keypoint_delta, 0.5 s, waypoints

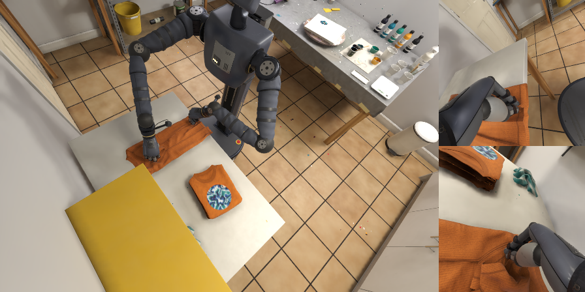R -200 1010 426, 0 100 0, 24 0 -97, 0, tips 15 43 125, 23 48 125, 5 53 127, -13 48 122, -28 49 110. L -6 1020 686, 0 100 0, 93 0 -38, 0, tips 15 -41 125, 22 -52 126, 6 -50 126, -13 -48 122, -28 -50 109. Base. Camera 1040, 12 89 45, 99 -13 0

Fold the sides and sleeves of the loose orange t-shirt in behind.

R502500490493500528507500472t500482500i499520500m499515498r500520500l501522499 L501500500539500483458500517t500522499i498476498m497471499r500474500l500475500 B500500500
